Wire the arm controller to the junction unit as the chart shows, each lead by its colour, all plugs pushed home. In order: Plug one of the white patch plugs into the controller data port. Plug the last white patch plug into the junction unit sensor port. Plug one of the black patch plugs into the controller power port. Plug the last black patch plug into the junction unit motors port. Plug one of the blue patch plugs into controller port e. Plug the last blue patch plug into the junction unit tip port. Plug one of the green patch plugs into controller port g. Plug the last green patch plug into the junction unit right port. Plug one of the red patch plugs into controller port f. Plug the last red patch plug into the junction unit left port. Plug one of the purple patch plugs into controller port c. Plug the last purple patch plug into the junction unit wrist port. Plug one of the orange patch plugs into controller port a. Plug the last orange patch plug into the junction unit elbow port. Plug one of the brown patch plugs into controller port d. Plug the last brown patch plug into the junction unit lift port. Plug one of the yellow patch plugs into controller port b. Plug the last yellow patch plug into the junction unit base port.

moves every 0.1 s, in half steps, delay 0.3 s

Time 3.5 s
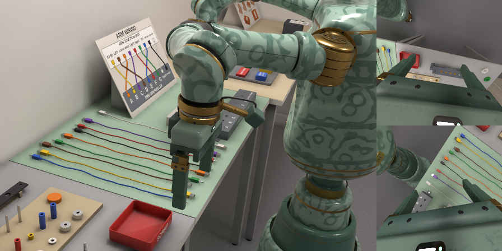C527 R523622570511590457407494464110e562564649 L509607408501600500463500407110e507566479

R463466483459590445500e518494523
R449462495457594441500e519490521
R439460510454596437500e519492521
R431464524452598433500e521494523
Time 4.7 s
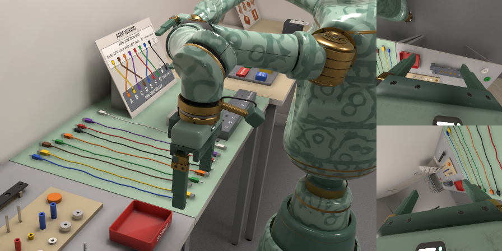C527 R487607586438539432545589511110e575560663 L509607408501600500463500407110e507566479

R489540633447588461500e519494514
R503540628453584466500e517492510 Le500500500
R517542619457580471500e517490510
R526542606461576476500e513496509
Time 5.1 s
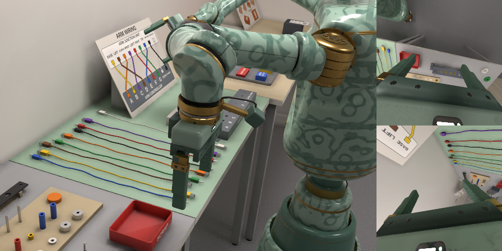C527 R478614614417545467555555437110e579559667 L509607408501600500463500407110e507566479

R532538595467568481500e511494508
R537538584473562483500e511494508
R538530573478554486500e510498507
R537526562480546490500e507500508
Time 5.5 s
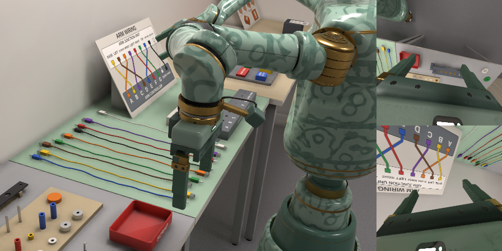C527 R482623640418558501513520403110e583557670 L509607408501600500463500407110e507566479

R530520547486538492500e506498505
R524516535490528493500e504498505
R518510523494520495500e502498501
R511504513497512498500e499498502
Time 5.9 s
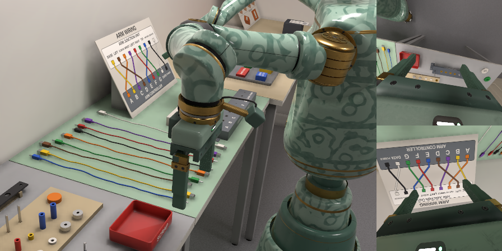C527 R490630655428567520476503403110e586557672 L509607408501600500463500407110e507566479

R505500504e500498500
Re503498500
hold
hold
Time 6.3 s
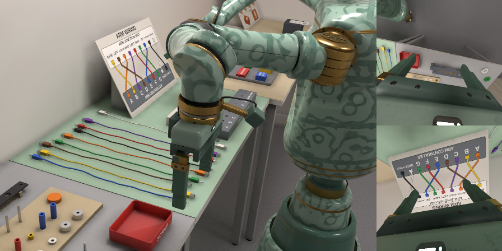C527 R493632659433570526463500407110e587557672 L509607408501600500463500407110e507566479

hold
hold
R501500498
hold
R501498498
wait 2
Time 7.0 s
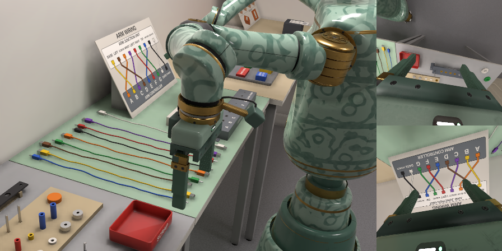C527 R493632659433570526464500407110e587557672 L509607408501600500463500407110e507566479

hold
L501498498
L505498494496502499500
L510496483491504499500
L516492472488508496500e500526490
L523488462482512494500e501540486
L527482453474516491500e501546488
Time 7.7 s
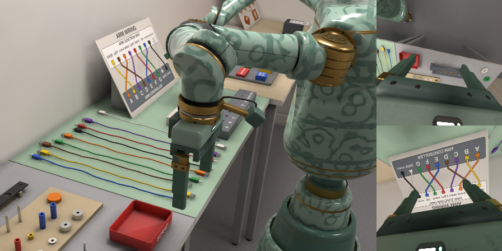C527 R493632659433570526464500407110e587557672 L510607407501600497462498408110e507567478

L529472447468520489500e504552481
L530462442465524484500e508560476
L528450438461530479500e514566471
L521436441456538473500e519570467
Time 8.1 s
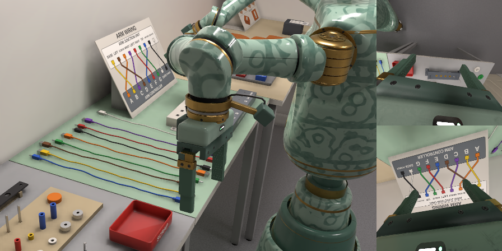C527 R494632659433570526464500407110e587557672 L514603398506598481452486413110e508577475

L512422447452544465500e525572466
L497410456450548456500e531572461
L478404469449552448500e539570457
L458406486450556439500e546566454
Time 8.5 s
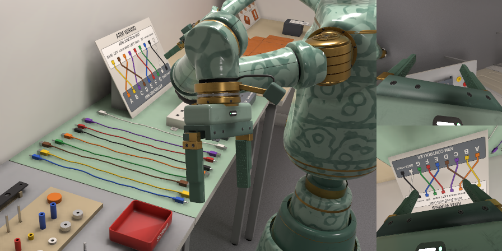C527 R494632659433570526464500407110e587557672 L519591385514585450428474436110e512591468

L438412504450560429500e553560452
L416426523452560420500e557554450
L399448540455560413500e559544449
L386476558457560406500e561536450
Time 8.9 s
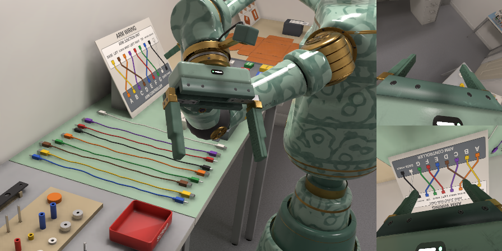C527 R494632659433570526464500407110e587557672 L513571380516553417402496479110e521605458

L385508569459556403500e563526452
L387542576462552400500e561518453
L395572579466548398500e557510455
L411598578467544399500e554504460
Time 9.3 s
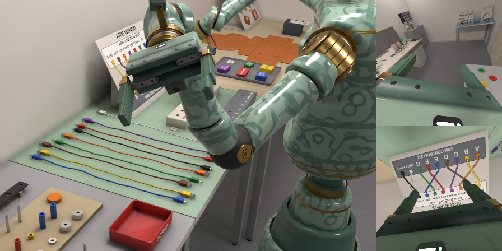C527 R493632659433570526464500407110e587557672 L493562388500520402415551510110e531612450

L430618572469540403500e552498463
L454626563475536409500e546494467
L474630553477532416500e538492471
L490626545480526423500e533490475
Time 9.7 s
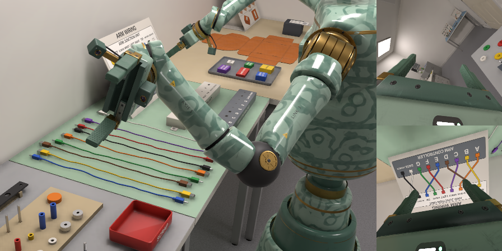C527 R493632659433570526464500407110e587557672 L468580407469503405491599507110e546614438

L502614534482522433500e527488480
L511596525486518445500e522488484
L517580517490514456500e517490487
L515556511494510468500e511494491
